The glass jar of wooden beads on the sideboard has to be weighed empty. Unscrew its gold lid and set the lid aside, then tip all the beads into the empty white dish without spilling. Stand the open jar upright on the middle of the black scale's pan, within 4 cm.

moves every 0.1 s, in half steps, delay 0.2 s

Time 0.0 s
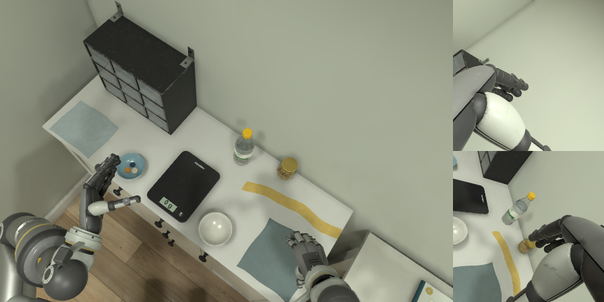C566 R549701274500600500484500599080t513490603i518589604m503590605r489590602l476588586e581717208 L460659307582483554554494416081t513510603i518411604m503410605r489410602l476412586e388718292

hold
R501492496e504508518 L502490494502500501500e546530500
R502478491502500501500e510512546 L502472487503500500500e616566483
R503464492504500501500e512504560 L506460489503500500500e658574454
R502462497e508488556 L502460497e662562429
R496474505498500499500e503484542 L496480509498498499500e648550424
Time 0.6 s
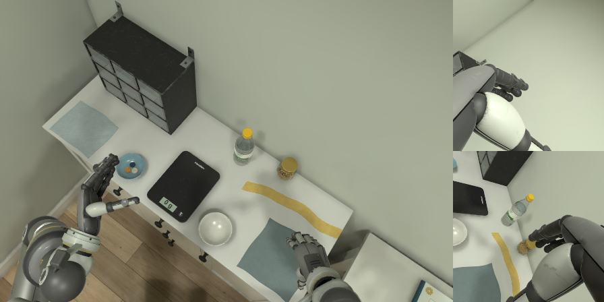C566 R550698273499600501484499599080t513490603i518589604m503590605r489590602l476588586e582718213 L461654305583483554554495416081t513510603i518411604m503410605r489410602l476412586e399724291

R496494512496500499500e501490526 L494504521496498499500e594536449
R499504512496500499500 Le537516481
hold
hold
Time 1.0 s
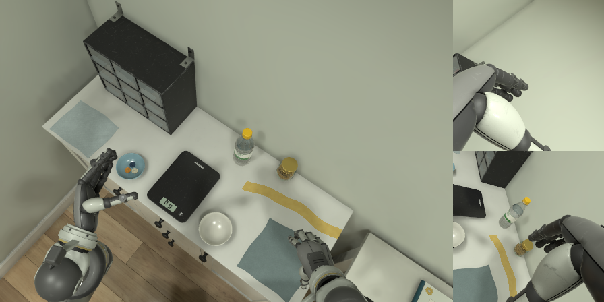C566 R549694274500600500484500599080t513490603i518589604m503590605r489590602l476588586e583716222 L461651307582484554554494416081t513510603i518411604m503410605r489410602l476412586e428735277

hold
R506510512503504502500 L513506502502504511500e474494511
R511520528505510504500 L525514507505506526500e444486520
R517532541508516506500 L538520506510510543500e413472529
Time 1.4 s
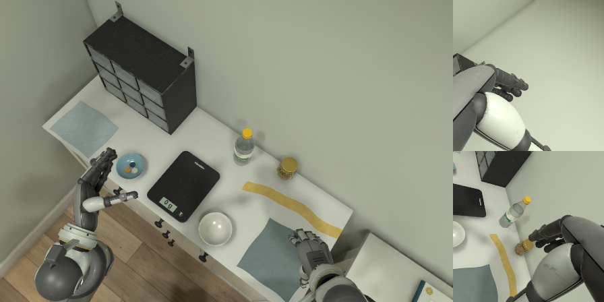C566 R549693274500600500484500599080t513490603i518589604m503590605r489590602l476588586e583716222 L461651306582484554554495416081t513510603i518411604m503410605r489410602l476412586e429735277

R521540549513522510500 L548526506513514555500e393456532
R522546554516526512500 L550534508515516559500e385442528
R522548554516528512500 L548538509515516559500e390430519
R522548554518530513500 L544542508515518559500e397420510
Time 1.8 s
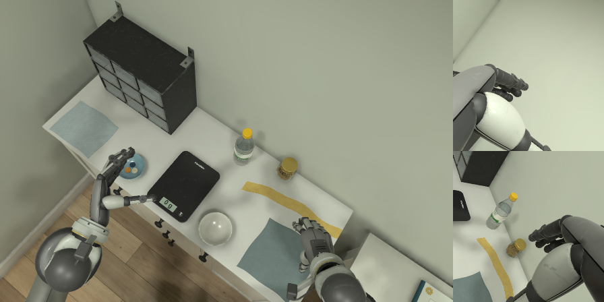C566 R553701283494600508498492600080t513490603i518589604m503590605r489590602l476588586e582721218 L470657308588509547545519413081t513510603i518411604m503410605r489410602l476412586e412730283

R521548551519534515500 L541542506515520559500e406412501
R520550550519536515500 L537546508515522559500e421412495
R518550549519536515500 L534550508516522558500e449430494
R515550547521536516500 L531552509519524557500e474456495
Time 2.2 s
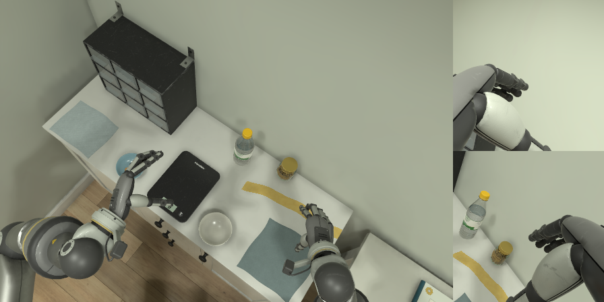C566 R557711295488597522523481596080t513490603i518589604m503590605r489590602l476588586e580728212 L479667309582542539520544412081t513510603i518411604m503410605r489410602l476412586e390714285

R515548544521536516500 L530552507519526557500e486468495
R514546541521536516500 L524552508519528555500e491472496
R511546538521536516500 L520554507517530553500e492474497
R509546537519536515500 L514558511518530552500e492476497
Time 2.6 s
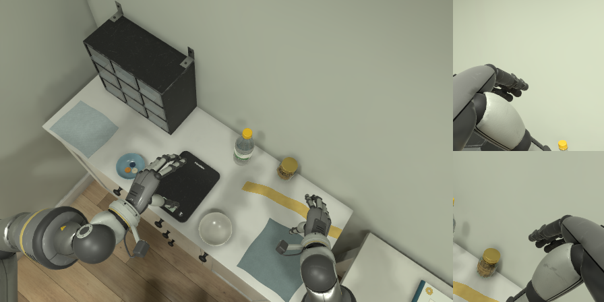C566 R561721306485591539550472582080t513490603i518589604m503590605r489590602l476588586e578734208 L485679311565568534483556419081t513510603i518411604m503410605r489410602l476412586e383702284

R508546536519536515500 L513556510520532550500
R507546533521536516500 L510556510520536550500
R506546532521536516500 L507556510521538549500
R506546532521538516500 L500558513520538546500
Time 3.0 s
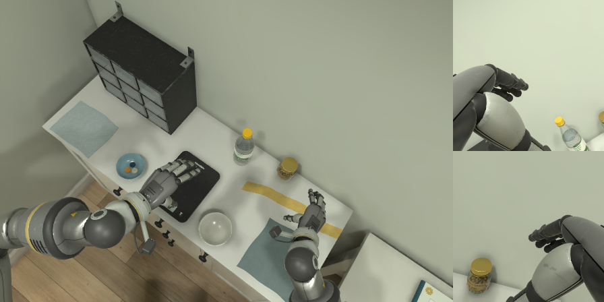C566 R562731314488582556572469562080t513490603i518589604m503590605r489590602l476588586e576738208 L487692313543585532445552435081t513510603i518411604m503410605r489410602l476412586e381697283

R504546531521538516500 L498558513519540545500
R504546528521536516500 L495558514519544542500
R504546528519536515500 L492558514520546540500
R501548528518536516500 L488558516519548537500
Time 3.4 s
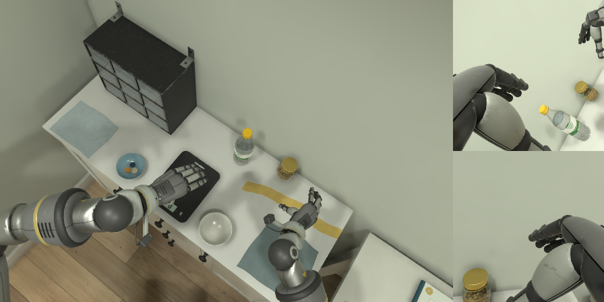C566 R564741321496572570589471535080t513490603i518589604m503590605r489590602l476588586e575743213 L487704316522591535414535463081t513510603i518411604m503410605r489410602l476412586e381694283

R499550527521536516500 L485556516520552533500
R498552526521536516500 L481556518520554530500
R496554525521536516500e460552545 L477554520519554527500
R495556526518536516500 L476552522519556522500
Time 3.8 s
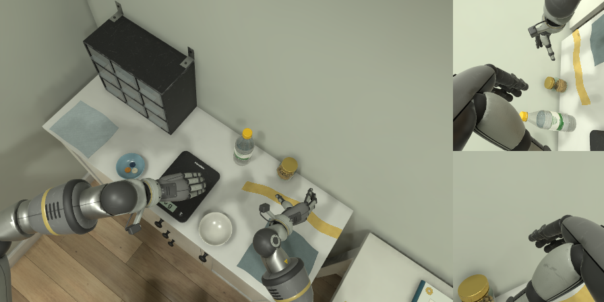C566 R565751328508561579598479506080t513490603i518589604m503590605r489590602l476588586e571750221 L484717319513590542401514501081t513510603i518411604m503410605r489410602l476412586e382696283

R495558524518536516500 L475552523519558517500
R491554521518532513500 L475544523519552512500
R491548516514526511500 L475534519515544507500
R493538512511520508500e463526522 L481524515513534502500e497520498
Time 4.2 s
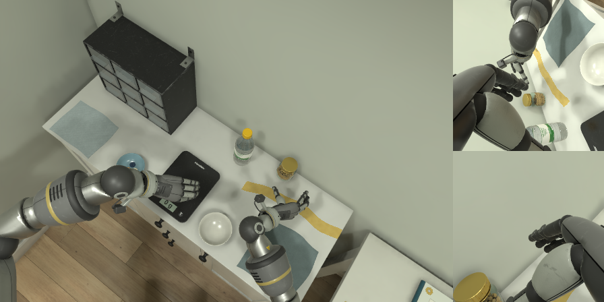C566 R564763333523552582597492477080t513490603i518589604m503590605r489590602l476588586e560762231 L479728324518586548409496541081t513510603i518411604m503410605r489410602l476412586e382704284

R494528508508514506500 L486518512509524502500
R496516505 L494510505504514501500
R499506502502502501500
hold
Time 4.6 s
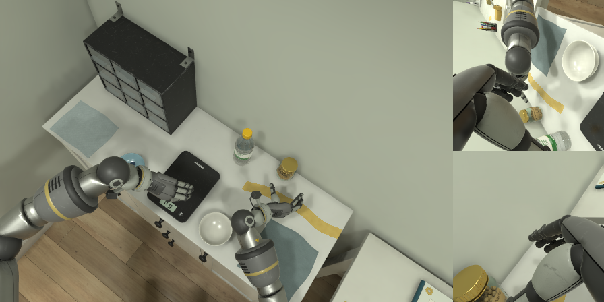C566 R563770335532547583593500464080t513490603i518589604m503590605r489590602l476588586e552769236 L475733327528582550421490560081t513510603i518411604m503410605r489410602l476412586e381709283

L500498500
hold
hold
R502510514501502498500t500501500r500498500l500498501
R504520531507504498500t500510503i500495502m500497501
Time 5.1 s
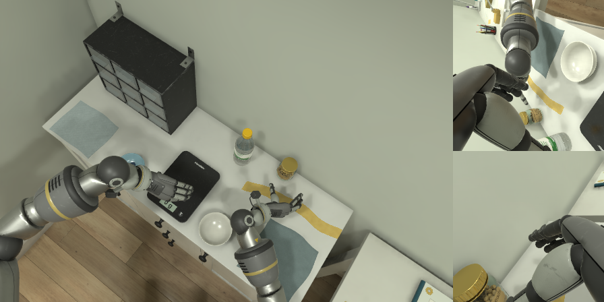C566 R563770336532547583593500464080t513490603i518589604m503590605r489590602l476588586e551769236 L475733327528582549422490561081t513510603i518411604m503410605r489410602l476412586e381710283

R508532549514506495500t500501500i500499500m500499500r500499500l500499500
R510540560516508492500t500499500i500499500m500498500r500499500
R509544567512508494500l500500501e464504553
R510540566510504497500l500499501e469496557
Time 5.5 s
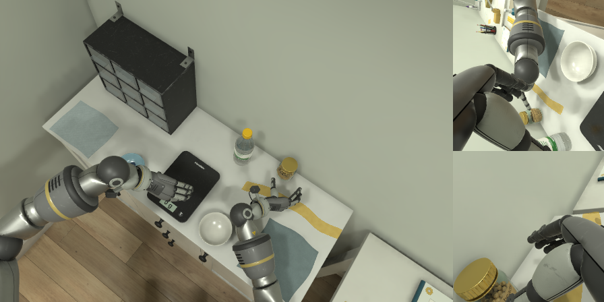C566 R564775343536540584592500461080t513494604i518586605m503588606r490588602l476586587e547771240 L475733327528582550421490561081t513510603i518411604m503410605r489410602l476412586e381710284

R514532558507502498500e475492549
R514524548l500501500
R514516538
R511510526
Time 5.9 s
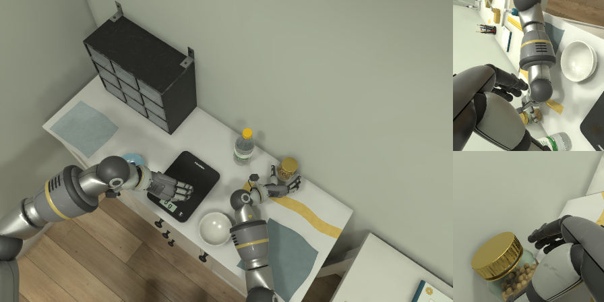C566 R567783357540534585591500458080t512491604i518587605m503587605r490587602l476585587e540771251 L475733327528582550421490561081t513510603i518411604m503410605r489410602l476412586e381710283

R506504512
hold
hold
R500500500t500504501i500496501m500499500r500498500l500498501
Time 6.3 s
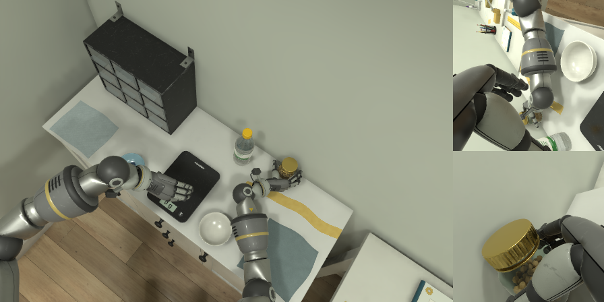C566 R569785361540534585591500458080t512491604i518587605m503587605r490587602l476586587e538769257 L475733327528582550421490561081t513510603i518411604m503410605r489410602l476412586e381710283

Rt500507501i500493501m500496500r500495500l500496502
Rm500496500l500496502
Rt500504500i500496500m500495500r500495500l500495502
Rt500503500i500497500m500495500r500495500l500495502
Rt500503500i500496500m500495500r500495500l500495502
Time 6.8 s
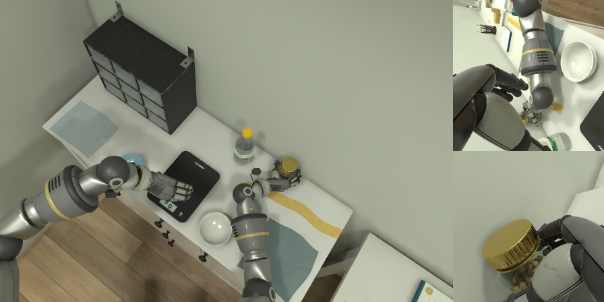C566 R569785361540534585591500458071t513498605i518580606m503583605r490583602l477580590e538769257 L475733327528582550421490561081t513510603i518411604m503410605r489410602l476412586e381710283

Rt500503500i500496500m500495500r500495500l500495501
Rt500503500i500496500m500495500r500495500l500496500
Rt500503500i500496500m500495500r500495500l500497500
Rt500503500i500496500m500495500r500495500l500497500
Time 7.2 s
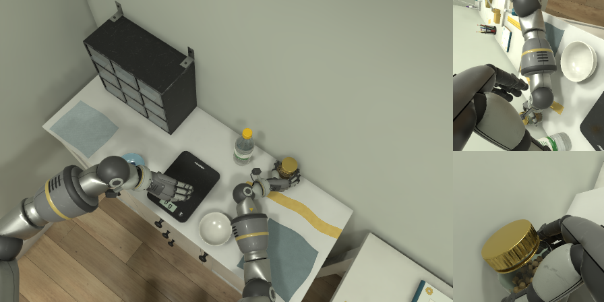C566 R569785361540534585591500458062t513502605i518576606m503577605r490576602l477573592e538769257 L475733327528582550421490561081t513510603i518411604m503410605r489410602l476412586e381710283

Rt500498500i500496500m500495500r499500500l500496500
Ri500496500m500501500r500501500
Ri500496500l500502500
Rt500501500i500501500m500499500r501500500l500501500
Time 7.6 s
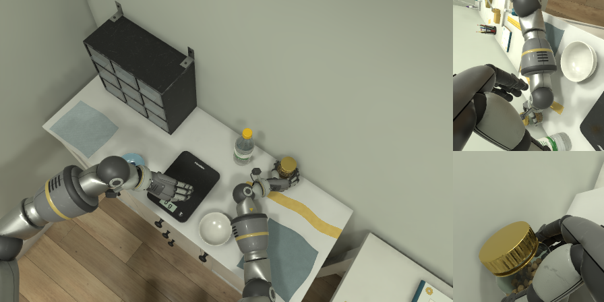C566 R569785361540534585591500458059t513500605i518571606m503572606r489573602l477569592e538769257 L475733327528582550421490561081t513510603i518411604m503410605r489410602l476412586e381710283

Rt501521500i500492499m500493499r500498500
Rt502540494i500482497m500488498r500495500
R500498500t504551486i499473494m500485497r500493500l500498500
R500488500r500493500l500496500 L500502497503506502500
R500474497t503548484i499471493m500482496 L500504493505512506500
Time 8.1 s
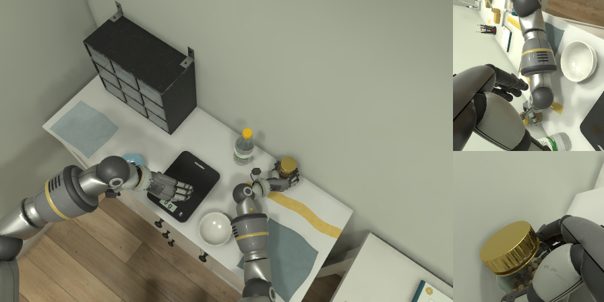C566 R569785361540534585591500458054t513504605i518570605m503572605r490573602l477570592e538769257 L475733327528582550421490561081t513510603i518411604m503410605r489410602l476412586e381710283

R492464484m501482496r501493499l501496500 L500506487506520512500
R480460467r501493499l501496500 L501508483508526516500
R465458453498496499500t501548485r501493499 L499510482509528517500
R453456446501490496500e526508452 L498510483509528517500
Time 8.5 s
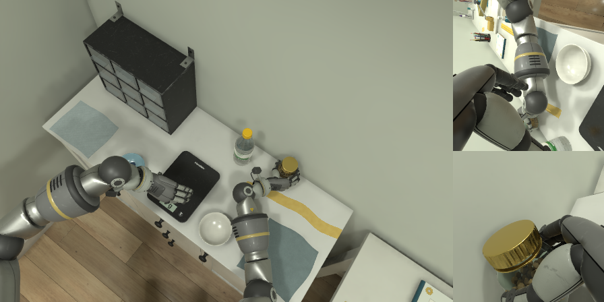C566 R568780360540534585591500458052t515505605i516570605m503571605r489572602l476568592e539769256 L475734326529582550428484567081t513510603i518411604m503410605r489410602l476412586e382709284

R437456444501474488500e541502436 L498508483509528517500
R424460445502456481500t500548485l502496500e554492423 L499506484511528516500
R413466449503446477500e561480423 L499504484511528516500
R408474455501442476500e561468433 L499506484508528516500
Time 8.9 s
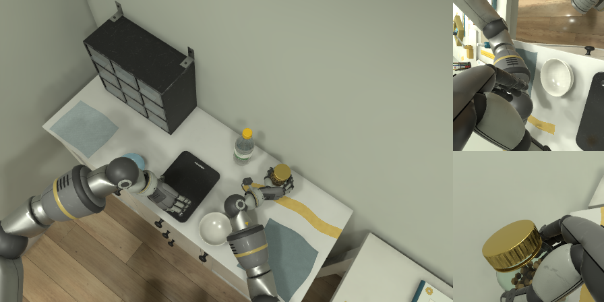C566 R558771349533532589594496466053t515505605i516570605m503571605r489571602l476568592e544771245 L475736322529582549446471579081t513510603i518411604m503410605r489410602l476412586e385707285

R407482464501440476500e558462446 L501508486508528516500
R407486470501438476500t499548484r501493500e556454460 L501506486509530517500
R409492474502438474500e552450472 L500506487509528517500
R411492478502440474500e548448484 L500506487511528516500
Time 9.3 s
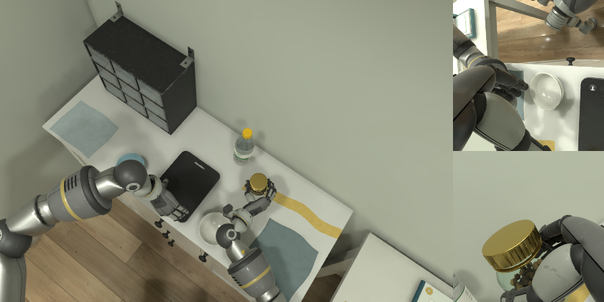C566 R538765340499529596598480507053t515505605i517570605m503571605r489571602l477567591e557765231 L475737319530582549467460586081t513510603i518411604m503410605r489410602l476412586e389705285

R413496479501440476500t504552481i500469492m501480496l500496500e542448494 L500508487511528516500
R413498482501438476500e536450505 L500506490511528516500
R414498485501438476500e532452514 L502508491509528517500
R417498487501440476500t503552480i501468491m501480495l501496500e524456521 L502510491509528517500
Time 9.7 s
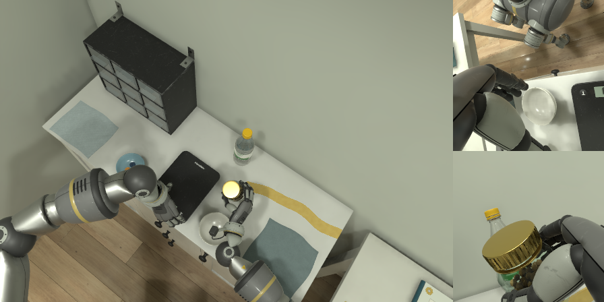C566 R517763334464531588580463547052t514505604i516569605m503571605r489571602l476568591e567755227 L475738316530582549492451587081t513510603i518411604m503410605r489410602l476412586e392702286

R420496487502440474500e518460526 L500508493511528516500
R421494485502440474500m501479495l501495500e514466531 L502510494511528516500
R428494488500444477500e509470534 L503512500509526514500
R439492491500450480500e507472538 L503512502506520512500
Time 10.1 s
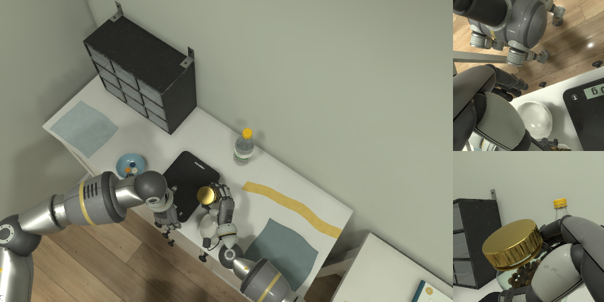C566 R498763330435540565545450574052t517505604i518569605m504570606r489571602l476566591e572746231 L475740314531582549516445582081t513510603i518411604m503410605r489410602l476412586e396699286

R454490490502460484500 L502506501506516509500
R470492490501472488500 L502506501505512506500
R485494496499486494500
R496496499500494497500
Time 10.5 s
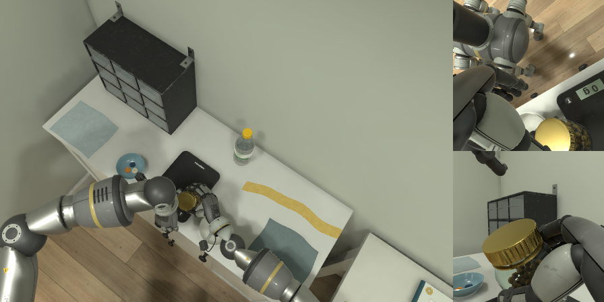C566 R484762326423550540508446584052t518505604i518569605m504570606r490570602l476565591e573741238 L476742314531582548534443575081t513510603i518411604m503410605r489410602l476412586e400698286

hold
hold
hold
hold
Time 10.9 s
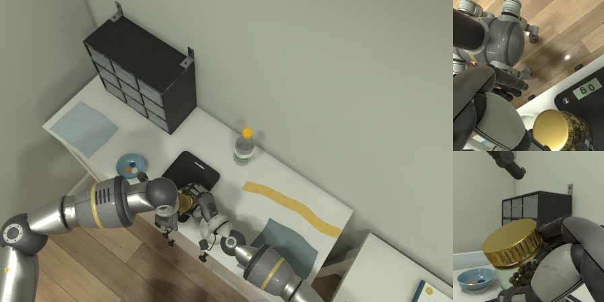C566 R482762326422552534500446584052t518505604i518569605m504570606r490570602l476565591e574739240 L476743315531582549537443573081t513510603i518411604m503410605r489410602l476412586e400698286

L500500500
L503506502499500502500t500497501i500503501m500503500r500504500l500502501
L507514508498500503500t500496501i500505501m500505500r500505500l500503502
L512520511498498503500t500495501m500505500r500505500
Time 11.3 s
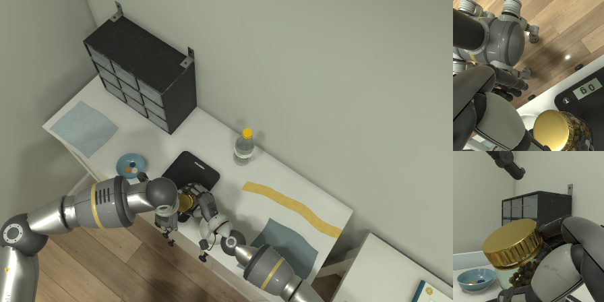C566 R482762326422552534500446584052t518505604i518569605m504570606r490570602l476565591e574739240 L476743315531582549536443573081t513510603i518411604m503410605r489410602l476412586e400698286

L513524515498498503500t500495500i500504500m500505500r500504500
L513524515496498505500t500487502i500506501r500503500l500503502
L512524514496498505500t500499500i500501500m500501500r500501500l500501500
L512518511498500503500m500501500r500501500l500502501
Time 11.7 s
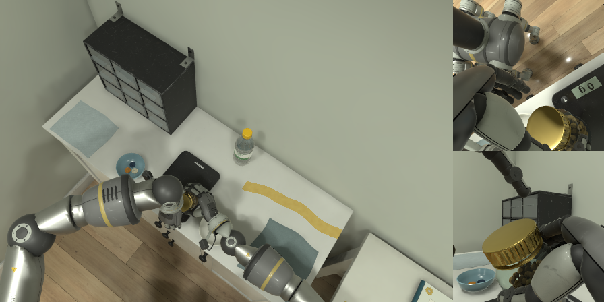C566 R482762326422552534500446584052t518505604i518569605m504570606r490570602l476565591e574739240 L478747317529583547537445575075t513505605i518417605m503416605r490416602l476415587e404700287

L507512508499500502500t500504499i500499499
L504506505
hold
hold
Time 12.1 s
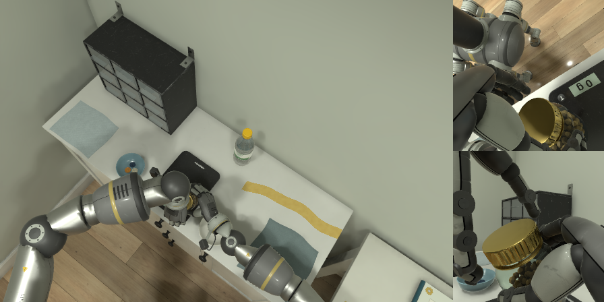C566 R482762326422552534500446584052t518505604i518569605m504570606r490570602l476565591e574739240 L480751319526585546538448576072t513503605i518418605m503418605r490418602l476417588e409702287

L500500500
hold
Lt500497500i500505500m500504500r500504500l500502501
Lt500495500i500507500m500505500r500505500l500503501
Li500507500m500505500r500505500l500503501
Lt500495500i500506500m500505500r500505500l500502501
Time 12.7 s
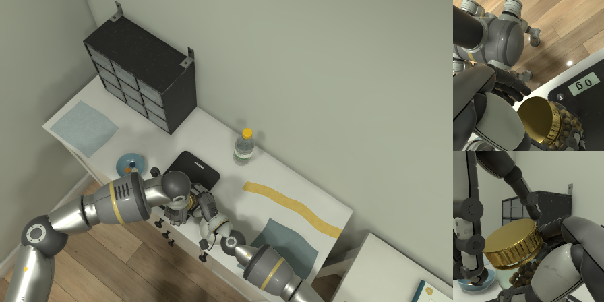C566 R482762326422552534500446584052t518505604i518569605m504570606r490570602l476565591e574739240 L480751320526585546538447576067t513501605i518422605m503421605r490420602l477419589e410702287

Lt500495500i500506500m500505500r500505500l500504502
Li500506500m500505500r500505500l500507502
Lt500496500i500506500m500505500r500505500l500504501
Lt500496500i500500501m500505500r500505500l500504500
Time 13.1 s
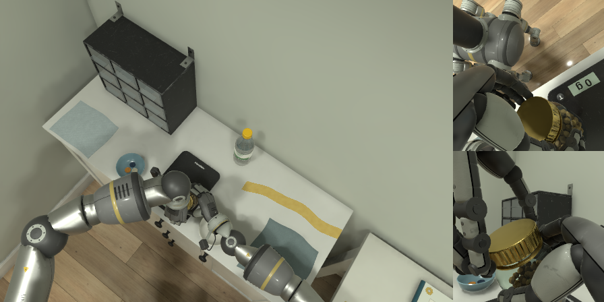C566 R482762326422552534500446584052t518505604i518569605m504570606r490570602l476565591e574739240 L480751320526585546538447576054t513495605i518430605m504427605r490427602l477423591e410702287

Lt500501500i500499500m500505500r500505500l500504500
Lm500502500r500505500l500505500
Lt500481498i500510499m500504499r500504500l500506500
Lt502462491i499520497m500509498l500504500
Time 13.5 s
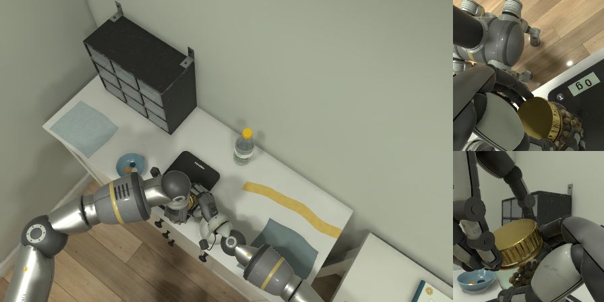C566 R482762326422552534500446584052t518505604i518569605m504570606r490570602l476564591e574739240 L480751320526585546538447576051t513494605i518430605m504431605r490433602l477430592e410702287

Lt504451481i499527493m500514496
L501500498t504453482m500515496
R502500501500502500500 L501500498498496499500t504453480i499530491m501519495r500507499l500503500
R502498501500504503500 L501500498498490496500e496496499
